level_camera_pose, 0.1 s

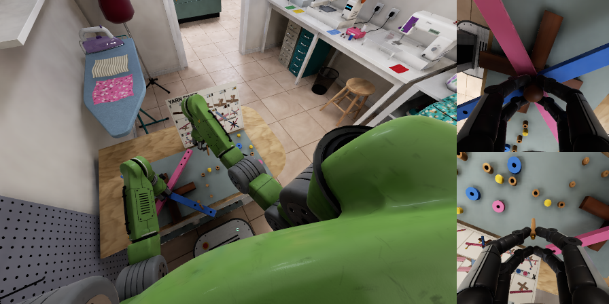R -121 647 429, 1 100 0, -63 1 -78, 4, tips 18 -9 146, 18 11 146, -18 6 145, -18 -5 145. L -301 713 206, 1 100 0, -69 0 73, 8, tips 19 12 147, 18 -11 146, -18 -10 145, -18 10 146. Base. Camera 817, 0 86 51, 100 0 0
R470662357501600500437501422004t500500500i500500500m500500500r500500500 L425678302501600500431500573008t500500500i500500500m500500500r500500500 B500500500

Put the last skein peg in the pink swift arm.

R456659355500600500440500420000t500510495i500485493m500486493r500513493 L425678302501600500431500573000t500497499i502506498m502502500r502497498
